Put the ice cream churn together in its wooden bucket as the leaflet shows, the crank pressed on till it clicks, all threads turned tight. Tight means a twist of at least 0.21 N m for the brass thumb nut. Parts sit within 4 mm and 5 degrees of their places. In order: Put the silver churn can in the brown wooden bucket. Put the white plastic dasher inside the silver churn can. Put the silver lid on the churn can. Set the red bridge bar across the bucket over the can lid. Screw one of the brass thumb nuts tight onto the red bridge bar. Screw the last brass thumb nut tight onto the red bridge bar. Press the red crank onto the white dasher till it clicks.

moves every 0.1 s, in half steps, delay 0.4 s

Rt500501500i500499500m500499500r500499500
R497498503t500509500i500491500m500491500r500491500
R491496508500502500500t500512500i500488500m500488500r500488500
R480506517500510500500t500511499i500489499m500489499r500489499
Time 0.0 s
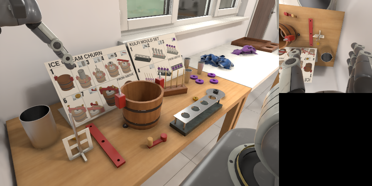C532 R434543340500600500427500432152t500408676i530590678m500590678r470590678e523448306

R466528530500518500500t500508499i500490499m500490499r500490499
R452550542500530500500t500507500i500496500m500496500r500496500
R441566551499542502500t500503500i500500501m500500501r500500501
R435574556499552502500t500508502i500493501m500493501r500493501
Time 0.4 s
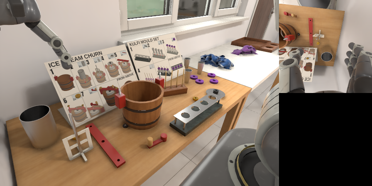C532 R433543342500600500425500433139t500417677i530580679m500580679r470580679e522448307

R435580558499558502500t500499500i500497500m500497500r500497500
R435582558501556504500t500502500i500501500m500501500r500501500
R438584555501554504500t500517501i500493501m500493501r500493501
R446580547501546502500t500501499i500500499m500500499r500500499
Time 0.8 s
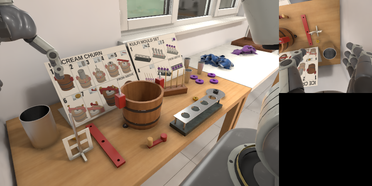C532 R421554351500600499411500455128t500424676i530575679m500575679r470575679e511455314

R456574537501534502500t500509501i500494500m500494500r500494500
R472562525503522503500t500493498i500504499m500504499r500504499
R488546513
R497528503
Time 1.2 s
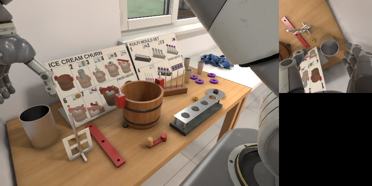C532 R408573363500600499400500496114t500432678i530569679m500569679r470569679e494469323

R498512501
R500504500499500502500
Rt500499500
hold
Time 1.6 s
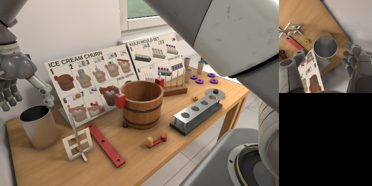C532 R402585368499600500400499509119t500429676i530571678m500571678r470571678e486480326

R500500500
hold
hold
R502504501
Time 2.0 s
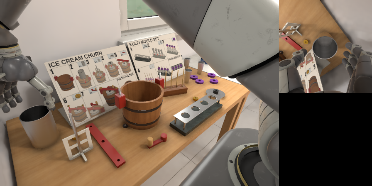C532 R402586368498600500400498509121t500427676i530571678m500571678r470571678e485480327

R502520501
R500538500
R500544500
R500536500
R500520500
hold
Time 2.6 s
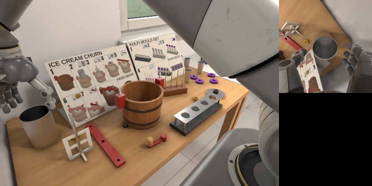C532 R402588368498600500400498509122t500426676i530571678m500571678r470571678e485481327

hold
Rt500505500i500496500m500496500r500496500
Rt500513500i500488500m500488500r500488500
Rt500512500
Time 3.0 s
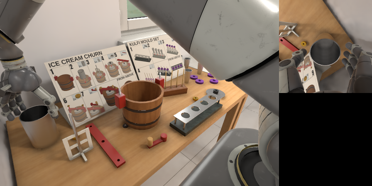C532 R402596368498600500400498509122t500426676i530571678m500571678r470571678e483484328

Rt500509500i500488500m500488500r500488500
Rt500505500i500488500m500488500r500488500
Rt500504500i500488500m500488500r500488500
Rt500497500i500501500m500499500r500501500
Rt500504501i500501500m500497500r500501500
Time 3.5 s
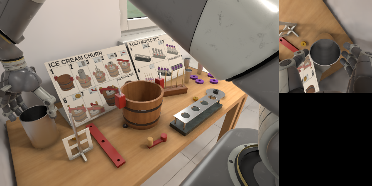C532 R402596368498600500400498509104t500435676i530562678m500562678r470562678e483484328

Rt500512501i500498500m500494500r500498500
Rt500516501i500494500m500492500r500494500
Rt500519499i500488499m500485499r500488499
R500500500t500518498i500490499m500482499r500490499
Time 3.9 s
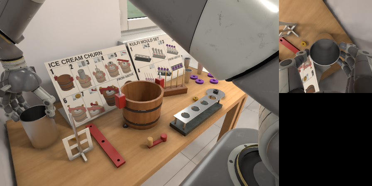C532 R402595368498600500400498509097t500436676i530553678m500557678r470553678e483484328

Ri500490499m500481499
hold
Rt500518499i500492499
R500496500m500483499
R500478500
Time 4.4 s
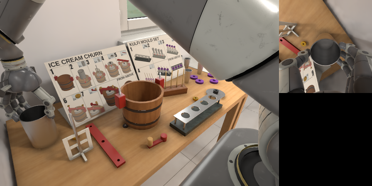C532 R402596368498600500400498509093t500441676i530549678m500557678r470548678e483484328

R500452500
R506426502
R512410503
R526404510
R544406515
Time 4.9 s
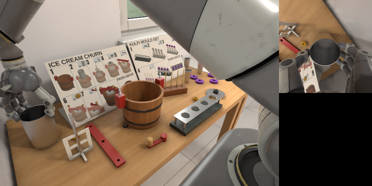C532 R402594368498600500400498509093t500440676i530548678m500556678r470548678e484483328

R563418521
R576432525
R591442531
R602448535
